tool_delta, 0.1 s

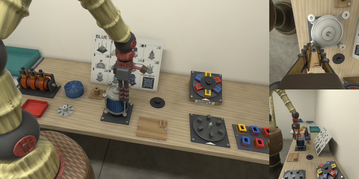R -20 633 674, 0 100 1, 19 -1 98, 18. Base. Camera 1614, 3 66 75, 100 -4 0

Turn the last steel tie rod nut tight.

R500499499501500559496 B500500500
